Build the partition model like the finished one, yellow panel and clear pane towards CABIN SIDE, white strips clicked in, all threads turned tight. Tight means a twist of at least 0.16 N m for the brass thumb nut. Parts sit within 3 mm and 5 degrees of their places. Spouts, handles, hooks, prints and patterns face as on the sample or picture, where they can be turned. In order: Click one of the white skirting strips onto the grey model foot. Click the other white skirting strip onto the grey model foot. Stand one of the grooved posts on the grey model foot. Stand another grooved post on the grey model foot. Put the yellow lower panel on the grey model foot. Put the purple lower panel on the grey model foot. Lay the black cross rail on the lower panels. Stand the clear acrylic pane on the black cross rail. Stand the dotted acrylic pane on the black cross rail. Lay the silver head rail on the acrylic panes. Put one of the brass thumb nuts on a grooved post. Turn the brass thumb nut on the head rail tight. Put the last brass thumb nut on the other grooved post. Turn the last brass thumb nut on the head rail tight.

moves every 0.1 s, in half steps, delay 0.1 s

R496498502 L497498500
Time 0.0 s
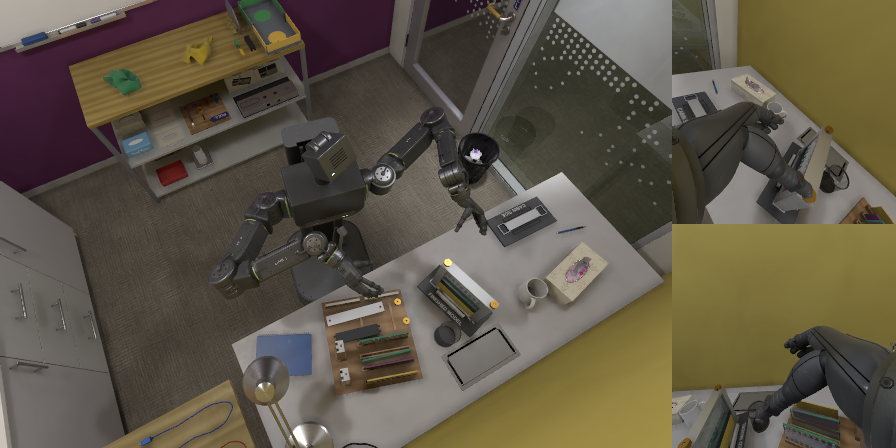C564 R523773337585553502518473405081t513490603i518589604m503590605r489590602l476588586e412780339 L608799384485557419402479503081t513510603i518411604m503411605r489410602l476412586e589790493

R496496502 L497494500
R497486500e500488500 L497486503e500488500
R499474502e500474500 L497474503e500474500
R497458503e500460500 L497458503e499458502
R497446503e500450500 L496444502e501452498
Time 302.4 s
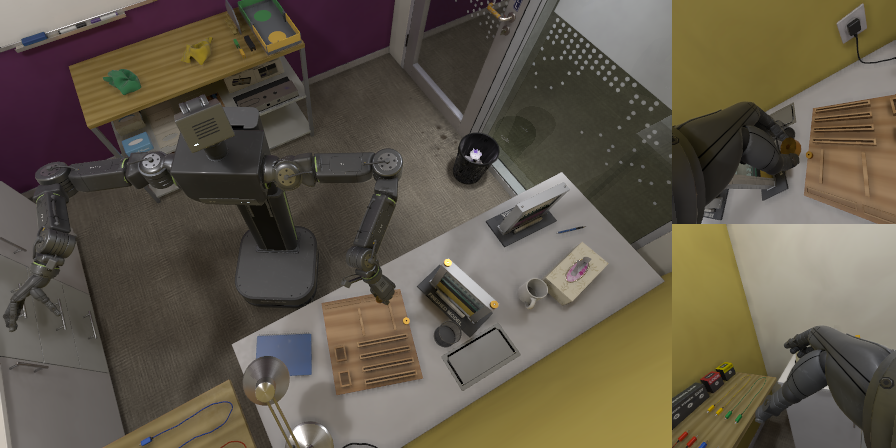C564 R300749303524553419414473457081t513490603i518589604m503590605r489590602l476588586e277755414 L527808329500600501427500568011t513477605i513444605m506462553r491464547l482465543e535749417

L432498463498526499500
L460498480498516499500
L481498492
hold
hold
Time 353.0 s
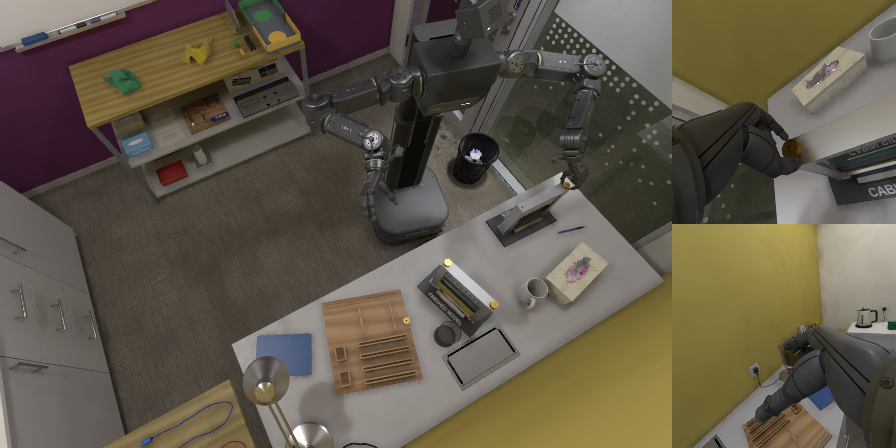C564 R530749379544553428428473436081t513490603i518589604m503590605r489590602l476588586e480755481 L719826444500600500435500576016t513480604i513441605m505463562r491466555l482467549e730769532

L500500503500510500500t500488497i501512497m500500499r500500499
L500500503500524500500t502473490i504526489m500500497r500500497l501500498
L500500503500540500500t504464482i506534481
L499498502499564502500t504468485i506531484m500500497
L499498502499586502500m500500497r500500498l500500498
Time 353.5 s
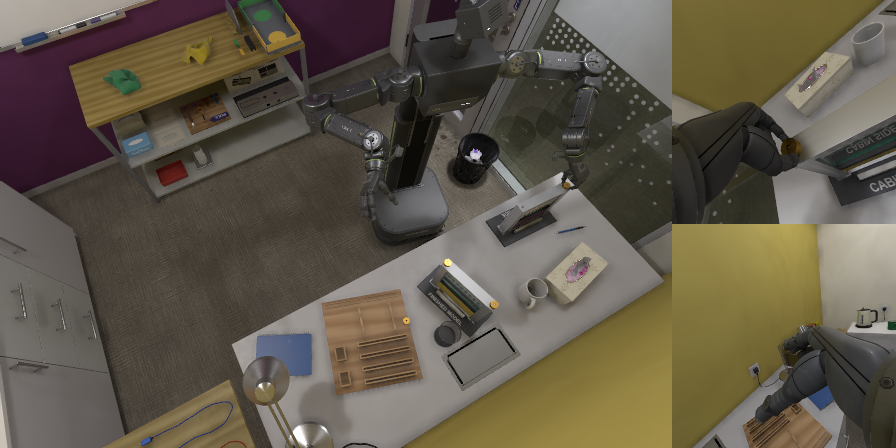C564 R530749379544553428428473436081t513490603i518589604m503590605r489590602l476588586e480755481 L719826444500600501448499585009t513476604i513445604m505463559r491466553l482467548e731767534

L500498503499600502500t503472488i505528487r500500498
L500498503499606502500t501477491i504523491m500500497r500500498l500500498
L502498501497608500500t500482494i503518494r500500498l500499498
L503498500497608500500t499487496i502513496m500500498r500500498
L501498498496608502500t499491498i502510498m500500498r500499498l500499498
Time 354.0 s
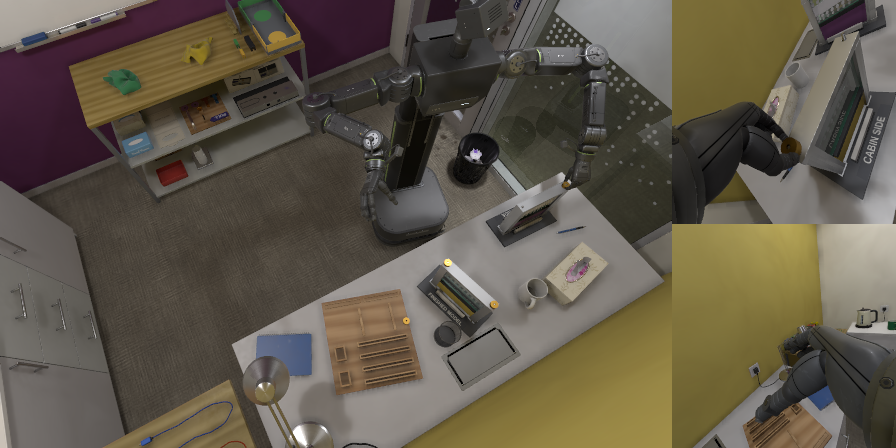C564 R530749379544553427428473436081t513490603i518589604m503590605r489590602l476588586e480755481 L719826444500600502517498598010t514476604i513445605m506463555r492466550l482466545e731763538

L501498498497608503500t499494499i501507499r500499498
L498498499497610503500t499495499i501506499m500499499e494542441
L497498500499602502500r500499499
L496498502499572502500t500495499i501505499m500500501r500499500
Lt500496499i501504499m500500502r500499501l501500501
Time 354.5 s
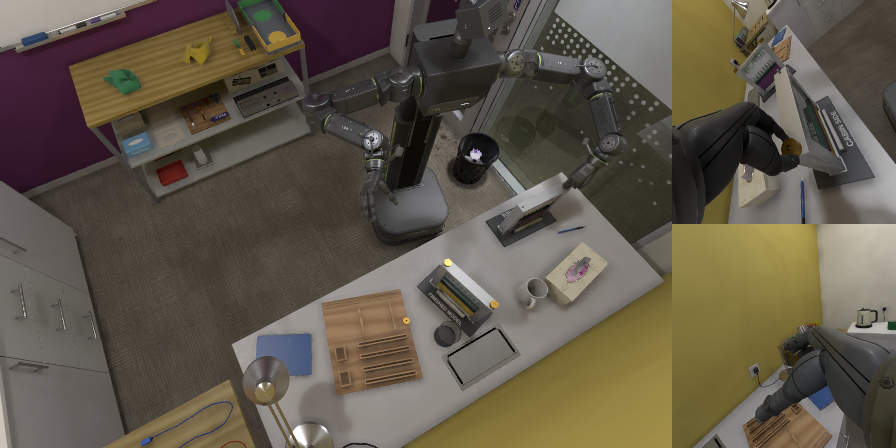C564 R530749379544553428428473436081t513490603i518589604m503590605r489590602l476588586e480755481 L719826444500600500576500565012t513478604i513444605m506462553r492465548l482465543e730770529

L499498504500514500500t499497499r500500502l501501502
Lt499496499m500500502
L500498503t499492498i501508498m500500501
Lt500488497i501511497m500500499r500500499l500499499
L500500500500498500500t500495499i500505499m500500499r500500499l500500499
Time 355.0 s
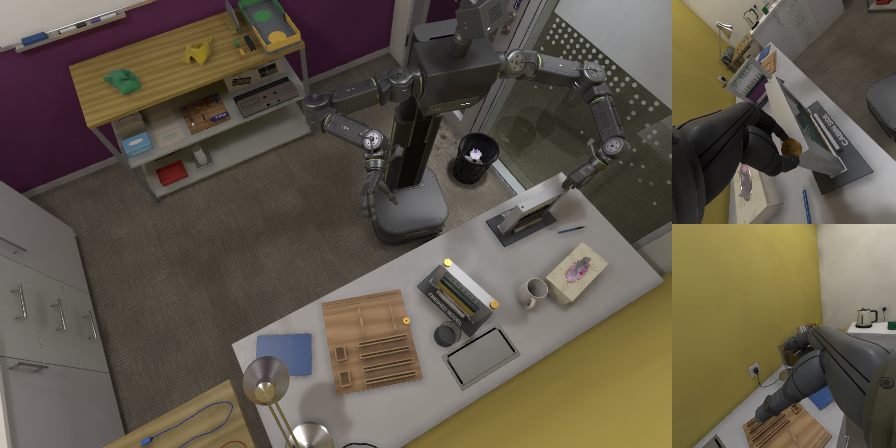C564 R530749379544553427428473436081t513490603i518589604m503590605r489590602l476588586e480755481 L719826444499600500586500551012t513477604i513444605m506463556r492465550l482466545e730771526

L499500502500494500500t500501500i500499500r500500499l500501500
L500498503498486499500t500502500r500500501l500500501
L500498503498476499500t500503500i500498500
L500500503501448498500t500503500i500498500
L500500503501412498500t500503500i500497500
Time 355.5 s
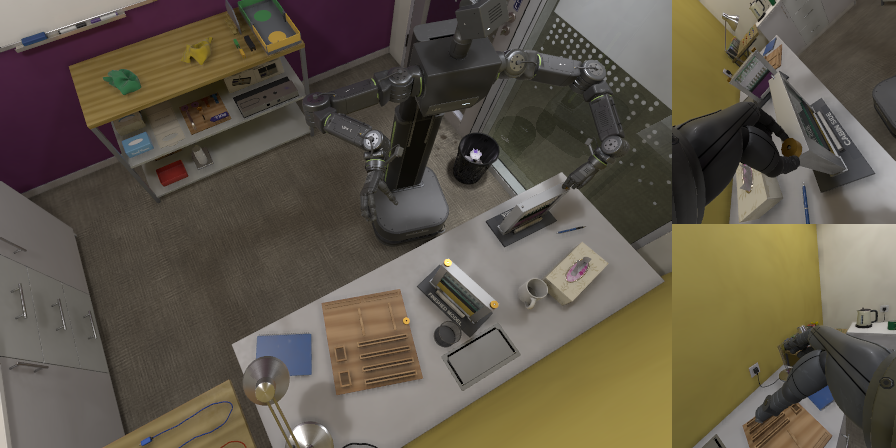C564 R530749379544553428428473436081t513490603i518589604m503590605r489590602l476588586e480755481 L719826444500600500581500559015t512480604i513442605m506463555r492465550l482466545e730771527

L500500503501386498500
L497498503498378499500
L495496503497378500500i500499500m500500501l500501500
L493496502496378502500m500501504r500501502l500500501
L496496499496376502500m500500505r500502503
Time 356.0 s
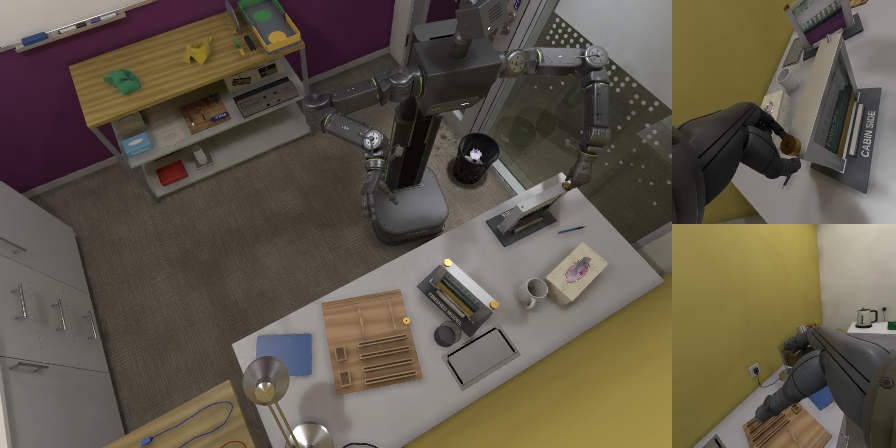C564 R530749380544553427428473436081t513490603i518589604m503590605r489590602l476588586e480755481 L719826445501600503514497599019t512482604i513439605m506463555r492465550l482466545e731763537

L500496497496370499500m500500505l500500502
L503494497494374498500r500500502
L504494498494408498500
Lr500500501l500500501
Lm500500501r500500502l501501502
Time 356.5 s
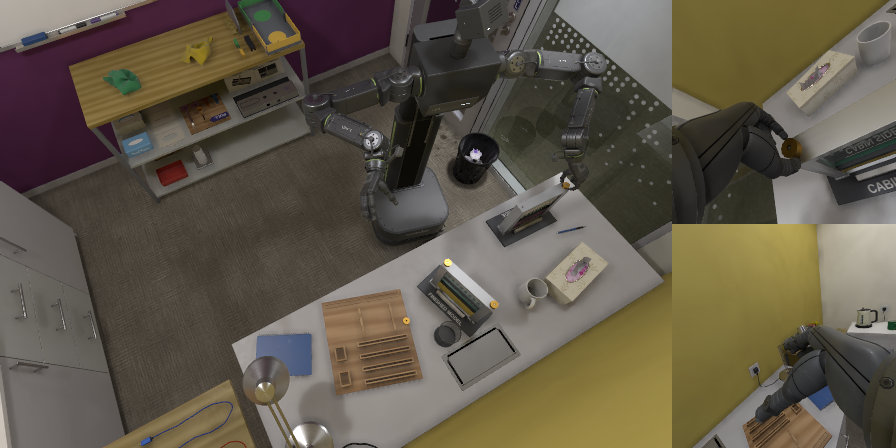C564 R530749379544553428428473436081t513490603i518589604m503590605r489590602l476588586e480755481 L719826444499600500438499578019t512482604i513439605m506463561r492466554l482466548e731767533

L500498503l500500501
Ll500500501
Ll500500501
Lt500495500i500505500
L499498502501500498500
L499498502501502498500
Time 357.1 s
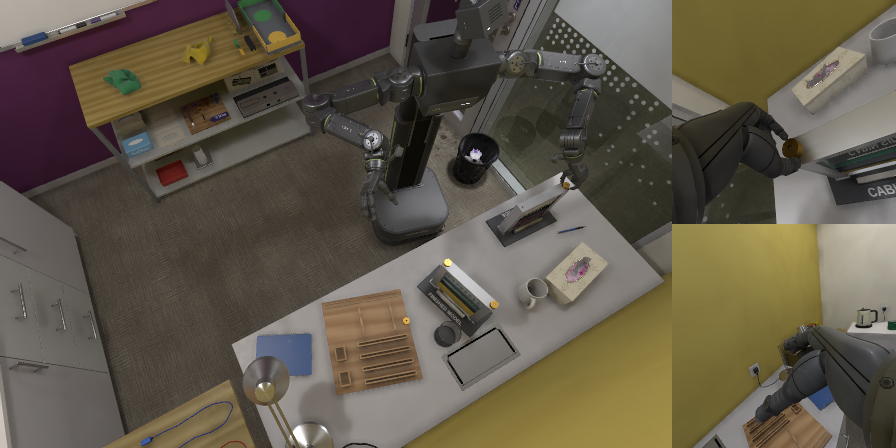C564 R530749379544553428428473436081t513490603i518589604m503590605r489590602l476588586e480755481 L719826444500600500435500576018t512481604i513440605m506463562r492466555l482467550e730768532

L499498502501506498500t501494499i501507499
L499498502500516500500t502480494i503520493m500500498r500500498l500500498
L500498503500530500500t504469487i505530486m500500497l501500498
L500500503500554500500t503472488i504526487r500500497
L500500503500580500500t503475490i504524490m500500497l501500498
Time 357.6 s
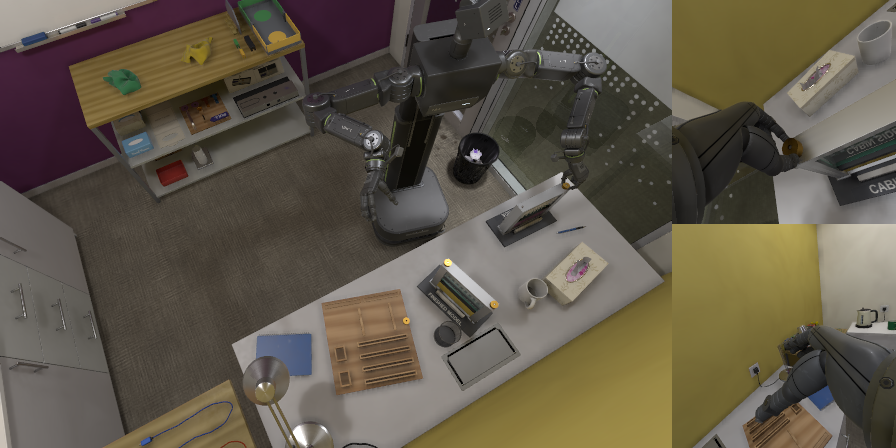C564 R530749379544553428428473436081t513490603i518589604m503590605r489590602l476588586e480755481 L719826444500600501444499583010t513476604i513445605m506463560r492466554l482467548e731767533

L500500503502598501500t502479493i503521492r500500498
L500498503499608502500t501482494i502518494m500500497r500500498l500500498
L502498501499612502500t500486496i501514496r500500498l500500498
L503500500499612502500t501489497i499511497m500500497r500500498
L501498498497612503500t501492498i501508498r500500498l500500498
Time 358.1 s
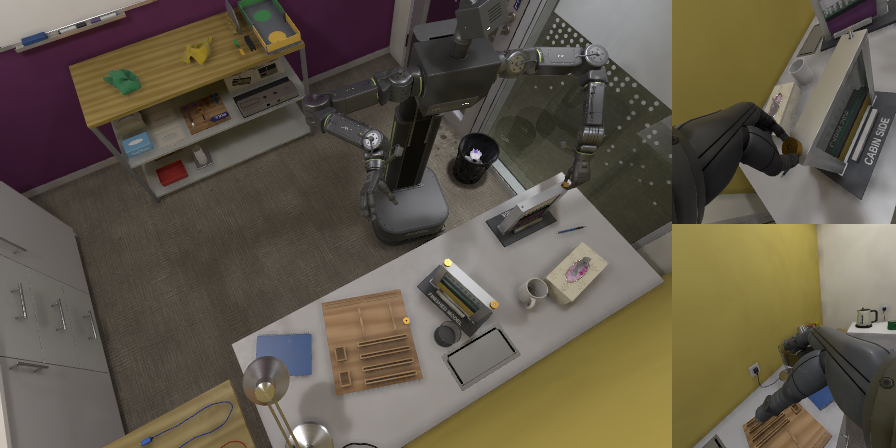C564 R530749379544553427428473436081t513490603i518589604m503590605r489590602l476588586e480755481 L719826444501600502512498599010t513477604i513445605m506463556r492467551l482467545e731763538

L498498499497614503500t500494499i501506499r500499498l500499499
L497498500497592503500t499496499i500505499e497530456
L497498500497558503500i500505499m500500501r499498500
L499498502t499496499i501504499m500500502r499499501l500500501
Lt499497499m500500503r500500502l500500502
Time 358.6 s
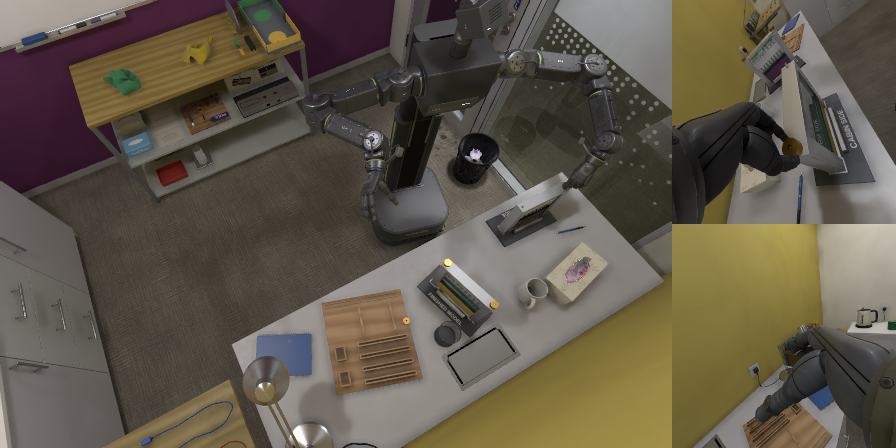C564 R530749379544553428428473436081t513490603i518589604m503590605r489590602l476588586e480755481 L719826444500600501569500573012t513478604i512444605m506463555r492465549l482466544e731768531

Lt499495499i501506499
Lt499491498i501509498m499500500r500499500l501500500
Lt500492498i501508498m500500499r500500499l500500499
L499498502500496500500t500498500i500502500
L500498503498490499500t500501500i500499500
L500498503498480499500t500502500i500498500r500500501l500500501
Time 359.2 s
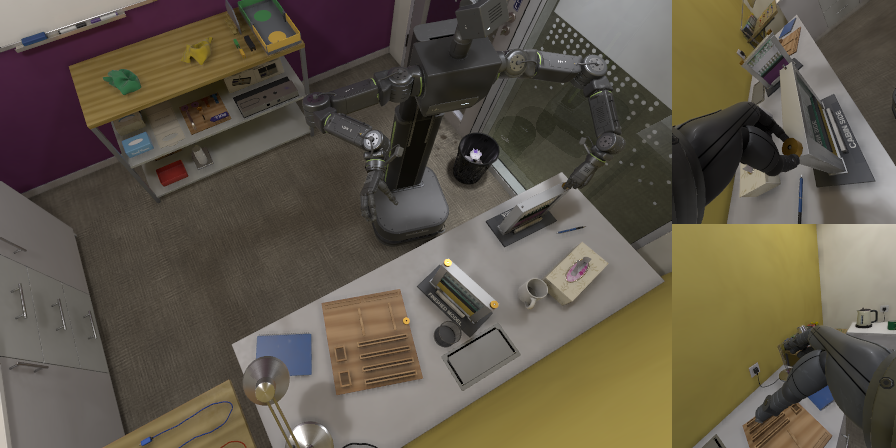C564 R530749379544553428428473436081t513490603i518589604m503590605r489590602l476588586e480755481 L719826444500600501569500572012t513478604i512444606m506463556r492465550l482466545e731768531

L500500503500466500500t500503500i500498500m500500501
L500500503501438498500t500503500i500497500
L500500503501412498500
L497498503498394499500
L495496503497388500500t500501500i500499500m500500501r500500501
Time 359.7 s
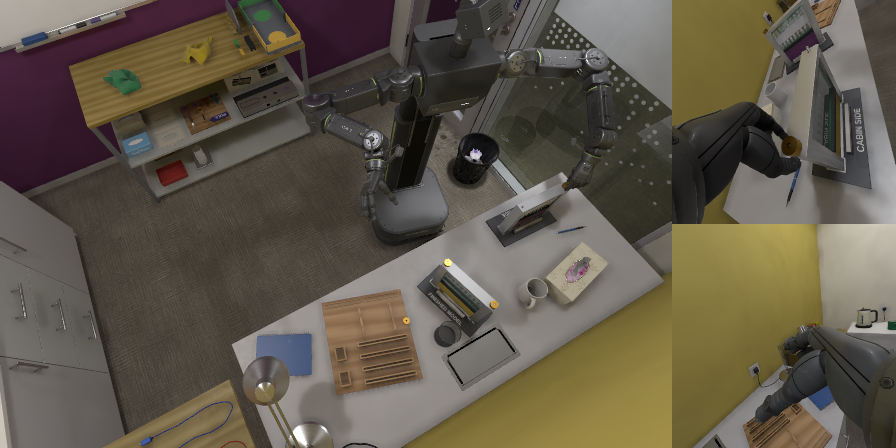C564 R530749379544553428428473436081t513490603i518589604m503590605r489590602l476588586e480755481 L719826444501600502536497593018t513481604i512440606m506463557r492465551l482466546e731764535

L496496502497386500500t500501500m500500503r500501502l500500501
L498496499496384499500m500500504r500501503
L500496497496382499500l500500501
L501496498494390498500m499500502r500500502l500500501
L503496500496422499500m499500502r500500502l501501503
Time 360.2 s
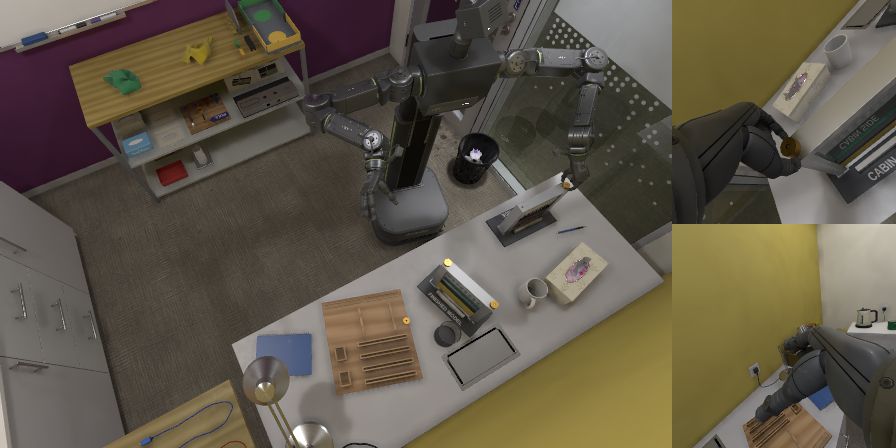C564 R530749379544553428428473436081t513490603i518589604m503590605r489590602l476588586e480755481 L718826444500600502456498590019t513482604i513439606m506463561r492466553l482466547e731764536

L503496500497458497500
Lm500500501l500500501
Ll500500501
hold
Li500502500
Lt500494500i500507500
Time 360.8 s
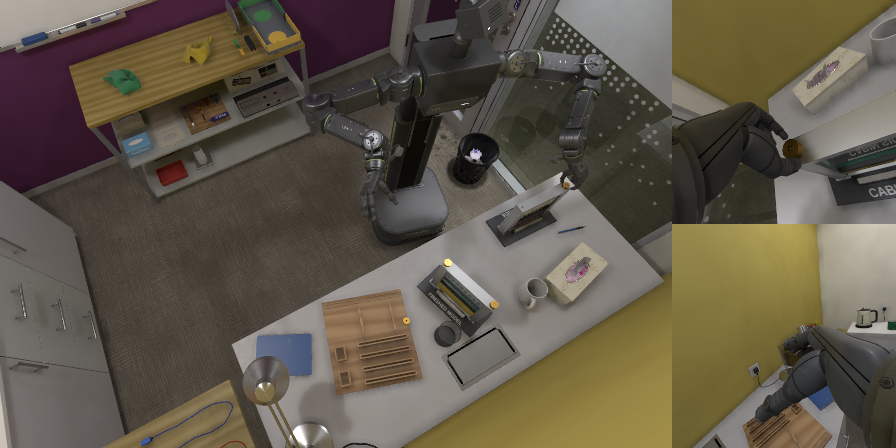C564 R530749379544553428428473436081t513490603i518589604m503590605r489590602l476588586e480755481 L719826444501600500435500576019t513482604i513439606m505464562r492466555l482467550e730768532

L500500503t500489500
Li500507500
Lt500500499i500504499
Lt502483493i504523491m500500499r500500499l500500499
Lt505466483i508537479m500500497r500500497l500500498
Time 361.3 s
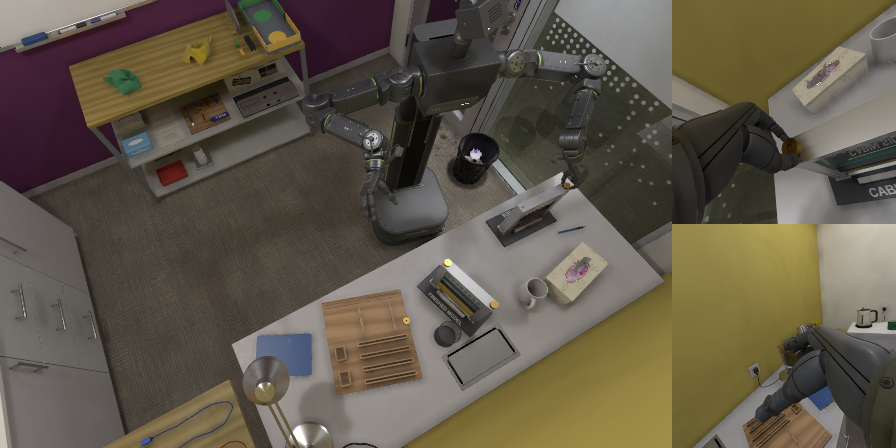C564 R530749379544553427428473436081t513490603i518589604m503590605r489590602l476588586e480755481 L719826444501600500435500576012t512477605i512443606m505464562r492466555l482467550e730768532

L499500502t507456474i510542471
Li509540472m500500497l501500498
Lt507457473i510541471m500500497r500500498l501499498
Lt506458474r500500498
Lt506460476i511544470m500500497r500500498l500500498
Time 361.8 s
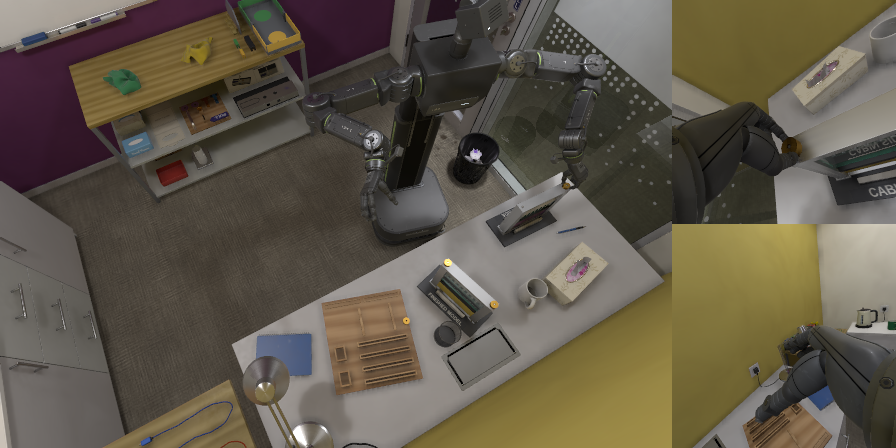C564 R530749379544553428428473436081t513490603i518589604m503590605r489590602l476588586e480755481 L719826444501600500435500576008t513474603i512444605m505463558r492466552l482466547e730768532

hold
Lt506462477i511546469m500500498r500500498l500500498
Lm500500498r500500498
L500498503500504503500
L500498503502526501500
L499498504500552500500t505463477m500499499r500499499l500499499
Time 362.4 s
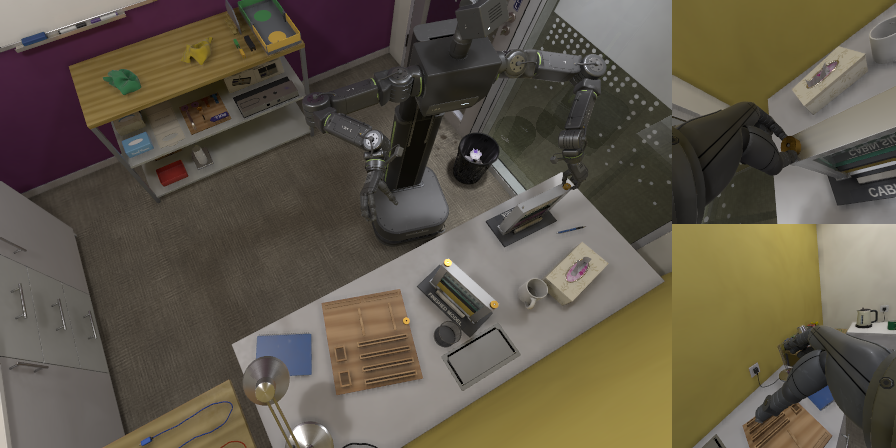C564 R530749379544553428428473436081t513490603i518589604m503590605r489590602l476588586e480755481 L719826444500600500435500576007t513473603i512442605m505463554r492466549l482466544e730768532

L499498507500570500500
L501498508499576502500
L502498507499578502500
L502498504499578502500r499499499l500500499
L502498501499578502500
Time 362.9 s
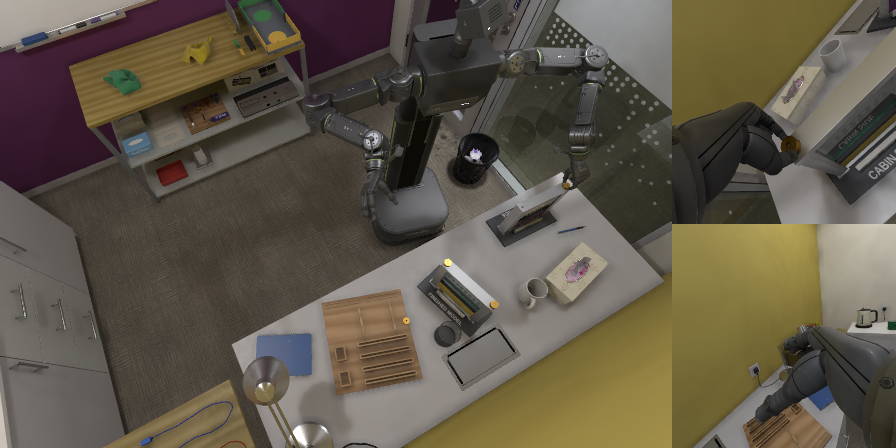C564 R530749379544553427428473436081t513490603i518589604m503590605r489590602l476588586e480755481 L719826445500600501475499597008t514473603i512442605m505462553r492466548l482465543e731763538

L503498500497572500500
L503498500497550500500
hold
L500498503500510500500
hold
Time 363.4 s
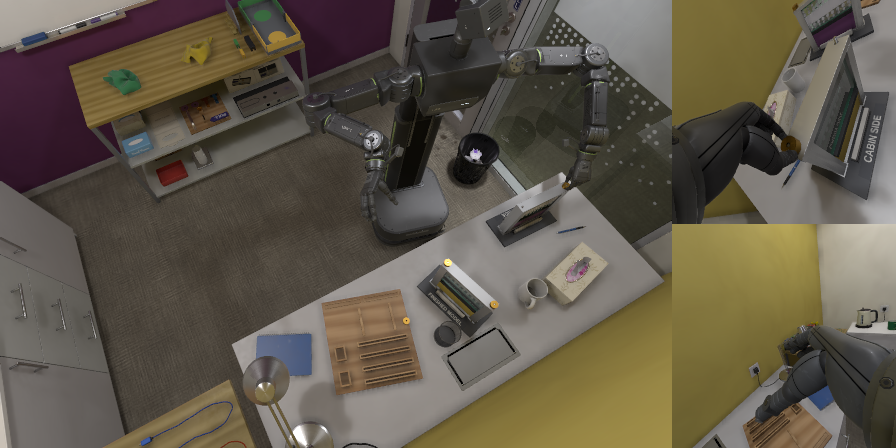C564 R530749379544553428428473436081t513490603i518589604m503590605r489590602l476588586e480755481 L719826444500600500518500598008t514473603i512442605m505462553r491465547l482465543e731762539

hold
L500498503500504500500
L500498503501524498500
L502498501501548498500
L500498500500566500500
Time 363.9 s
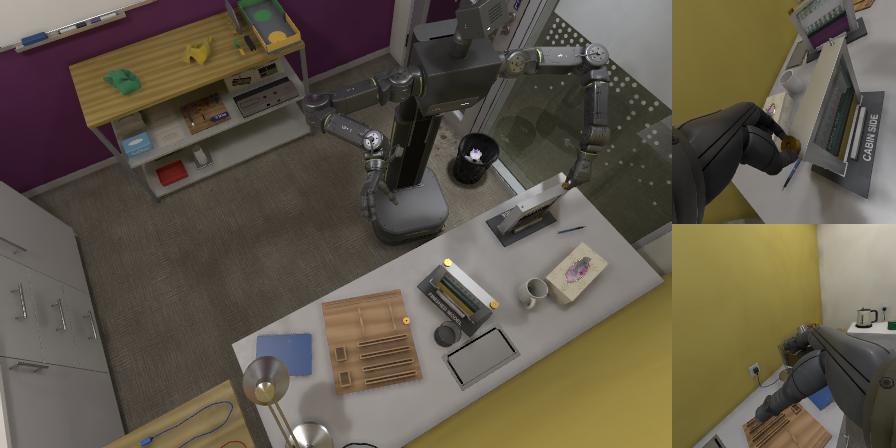C564 R530749379544553428428473436081t513490603i518589604m503590605r489590602l476588586e480755481 L719826445500600500523500597008t514473603i512442605m505462553r491465547l482465543e731762538

L500498500500574500500
L500498500500576500500t504463478i511547468r500499500
L500498500500578500500e496530451
L500498500500578500500
L500498500500574500500
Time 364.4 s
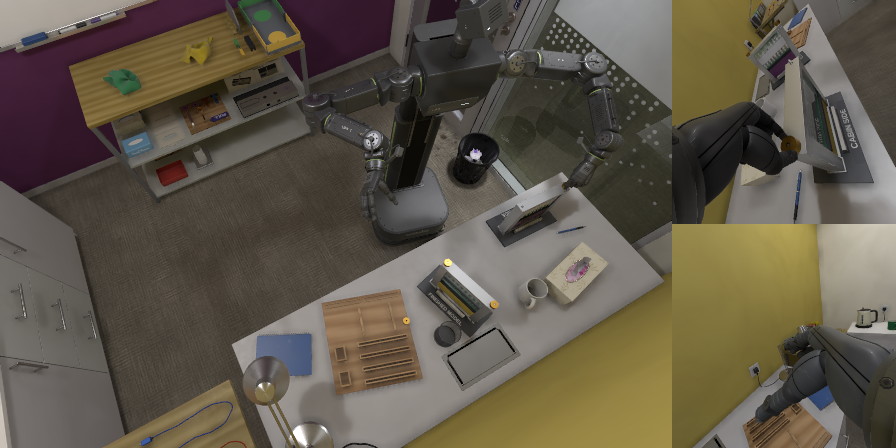C564 R530749379544553428428473436081t513490603i518589604m503590605r489590602l476588586e480755481 L719826444500600500567500574008t514472603i512442605m505462553r491464547l482465543e731767532

L500498500500552500500
L500498503500528500500
L500498503
Lt503464478
hold
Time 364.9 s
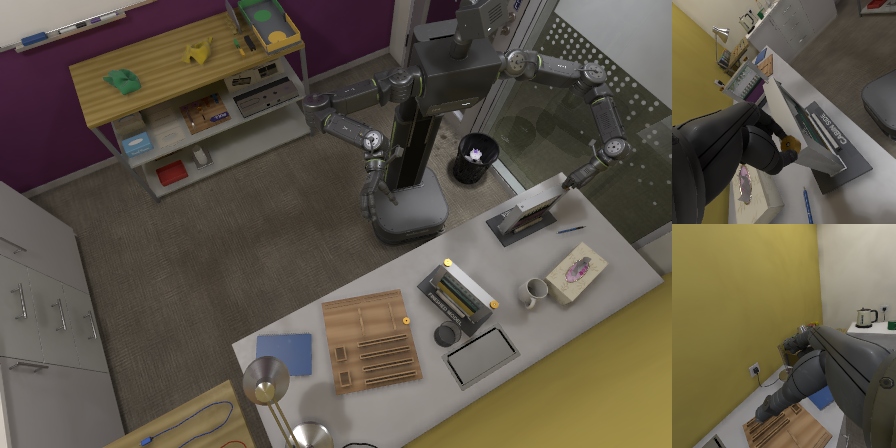C564 R530749379544553428428473436081t513490603i518589604m503590605r489590602l476588586e480755481 L719826444499600500588500547008t514472603i512442605m505462553r491464547l482465543e730771525

hold
L499498502t501480492i505529489
L497498500t501500500i500501500
L496498502t501501500i500499500
L496498502t501500499i499497500
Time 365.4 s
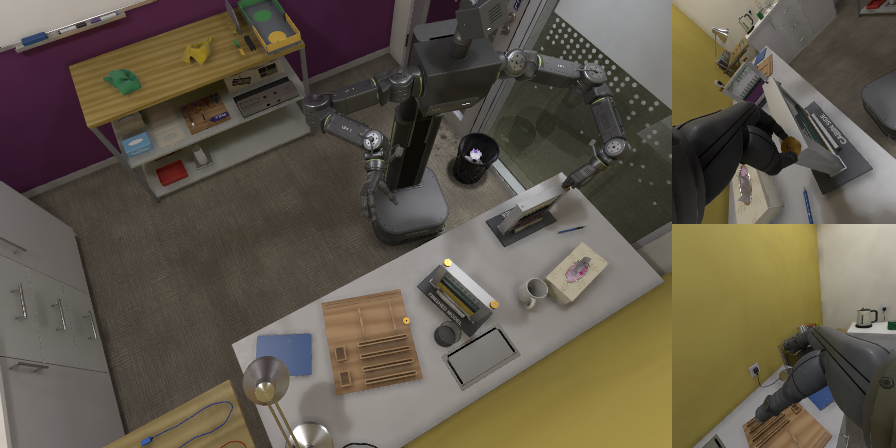C564 R530749379544553428428473436081t513490603i518589604m503590605r489590602l476588586e480755481 L719826444500600500588500547010t513474604i513443605m505462553r491464547l482465543e730771524

L497498500500496500500t501500500i500498500
L497498500500492500500t501501500i500498500
L499498502500482500500t500509500i500495500m500501503r500501503l500501503
L497498503500470500500t499510500i500497500m500501506
L500500503500442500500i500499500m500501506r500502506l501501505
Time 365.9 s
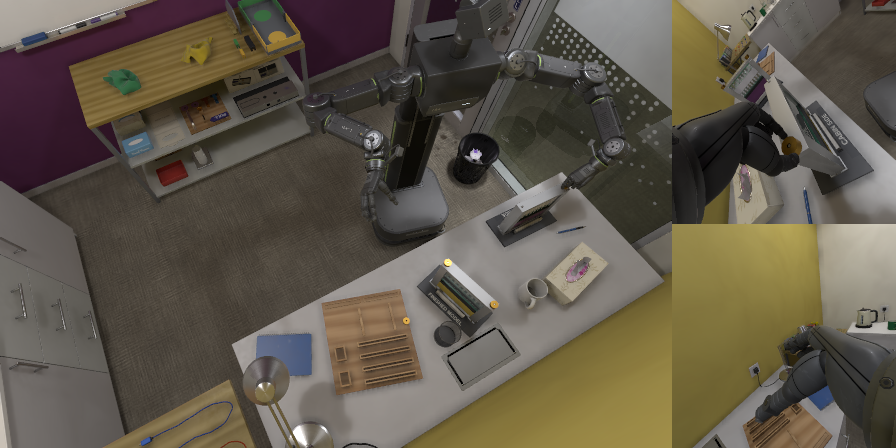C564 R530749379544553428428473436081t513490603i518589604m503590605r489590602l476588586e480755481 L719826444500600500587500550014t514477604i512438605m505462553r491464547l482465543e730771525

L499500502500416500500t499502501i500502500m500500505r500501504l500500503
L500500503500396500500m500500504r500500503l500500502
L499498504498388499500r500500502l500500501
L497496503498388499500t500499500l500500501
L496496502497388500500
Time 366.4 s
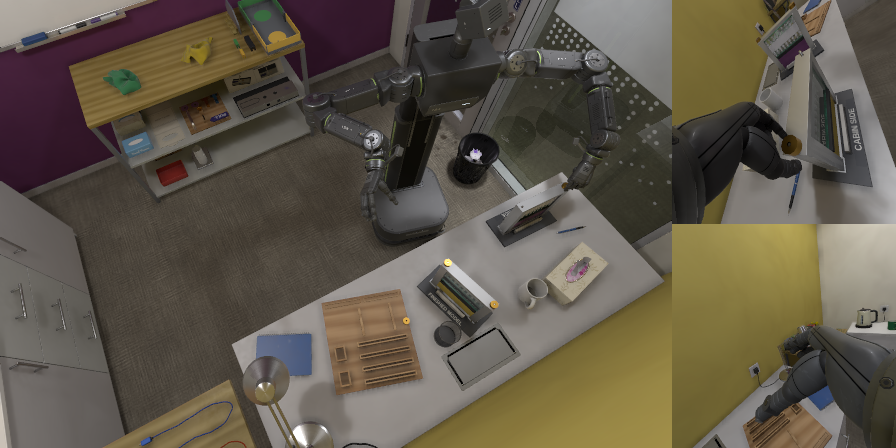C564 R530749379544553427428473436081t513490603i518589604m503590605r489590602l476588586e480755481 L719826444501600502544498590022t512484605i512437605m505464562r492466554l482466548e731765535

L494496501497386500500r500500501l500500501
L498496499497386500500
L500496497496384499500
L503496497494390498500
L503496500497420497500
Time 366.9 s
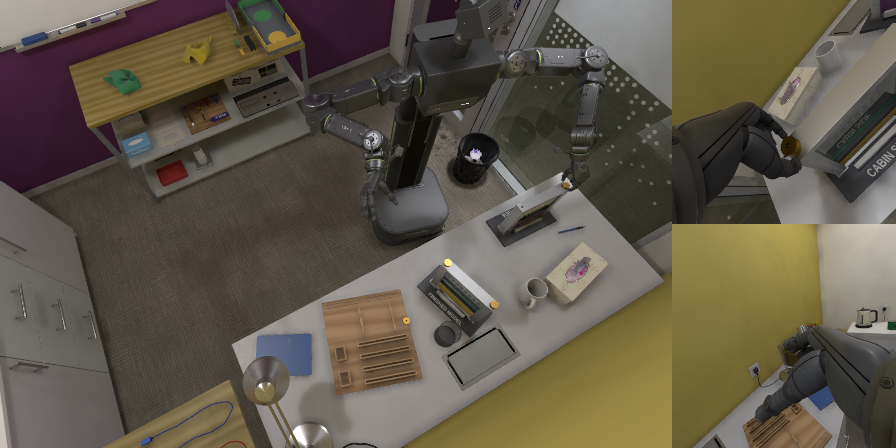C564 R530749379544553428428473436081t513490603i518589604m503590605r489590602l476588586e480755481 L718826444499600502465498594021t512484604i512437605m505464562r492466555l481466549e731764536

L502496501497454497500
hold
L500498503
hold
hold
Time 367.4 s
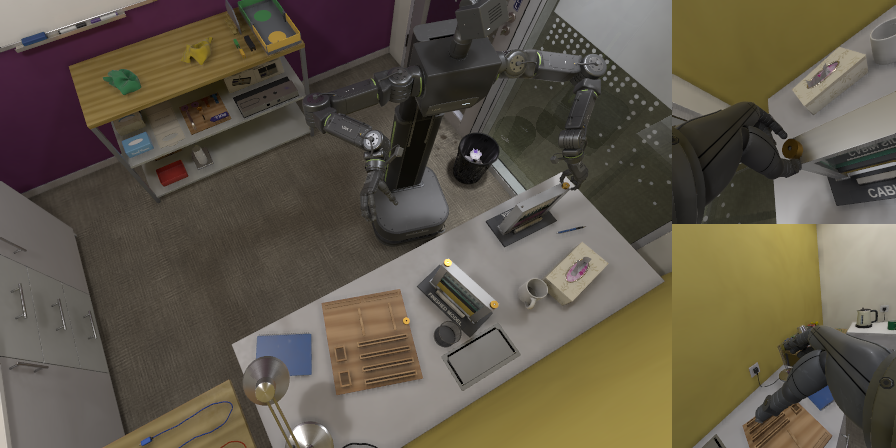C564 R530749379544553428428473436081t513490603i518589604m503590605r489590602l476588586e480755481 L719826444500600500434500575021t512484604i512437605m505464562r492466555l481466549e730768532

L502500501502500501500t500495500i500506500l501501501
Lt500489500i501511500
Lt500488500i501511500
Lt501489497i502510497m500500499l500500499
Lt503474489i504526488m500500498r500500498l500500498
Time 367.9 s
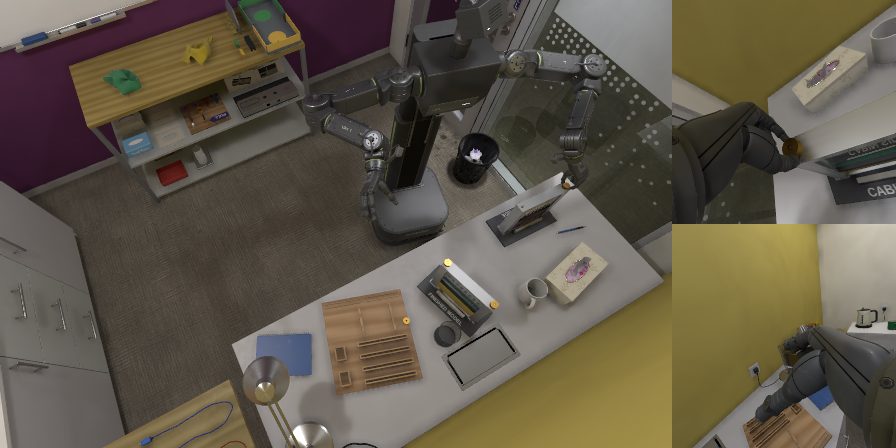C564 R530749379544553428428473436081t513490603i518589604m503590605r489590602l476588586e480755481 L719826444500600500434499575012t512478605i513444606m505464562r492466555l482467550e730768532

Lt506460476i508538475m500500497
L499498502t507458474i507539473m500500497r500500498l501500498
Lt507458474i507541472m500500497r500500498l501499498
Lm500500497r500500498
Lt507461476i509543471r500500498l500500498
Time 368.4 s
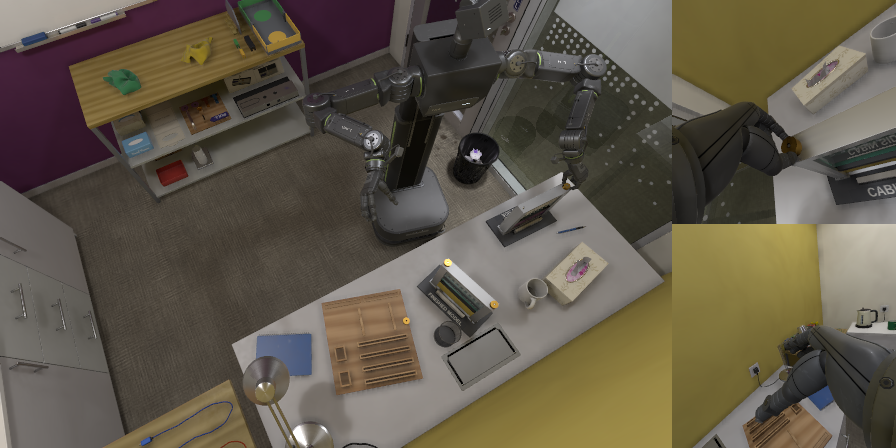C564 R530749379544553428428473436081t513490603i518589604m503590605r489590602l476588586e480755481 L719826444500600501434499575008t512473603i513443605m505464558r492466552l483467547e730768532

Lm500500497r500500498l500500498
hold
Lm500500498r500500498l500500498
hold
hold
Lm500499499r500499498l500499499
L500494503
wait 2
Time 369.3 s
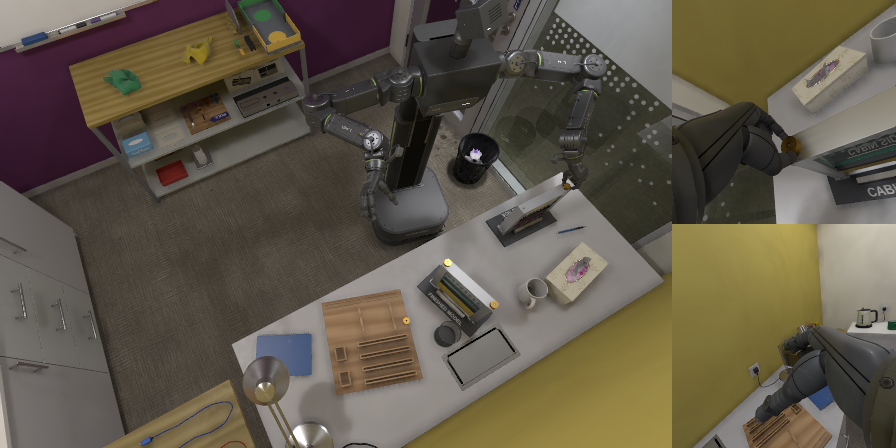C564 R530749379544553428428473436081t513490603i518589604m503590605r489590602l476588586e480755481 L719826444500600501434499575008t512473603i513443605m505463553r492465548l482466543e730768532

hold
Lt508462476r500499499l500499500
hold
hold
L497498503500520500500
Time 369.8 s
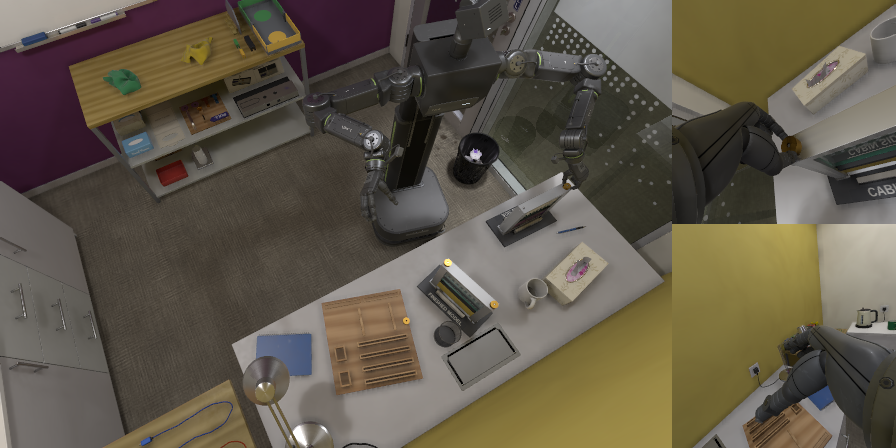C564 R530749379544553428428473436081t513490603i518589604m503590605r489590602l476588586e480755481 L719826444500600500434499575008t513473603i513443605m505463553r492464547l482465543e730768532

L498498506500540500500
L498498506500554500500
L499496507500558500500
L501496506500560500500t502462477r499499500
L499496504499556502500
